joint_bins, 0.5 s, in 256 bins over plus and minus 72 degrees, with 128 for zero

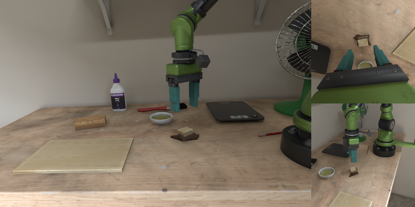R joints 19 12 0 120 -15 56 20, 322 -107 109, 0 0 -100, 80 60 0, 61. Camera 366 444 284, 7 -95 -29, -100 -6 -6

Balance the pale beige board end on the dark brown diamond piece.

128 125 128 126 127 133 126 165
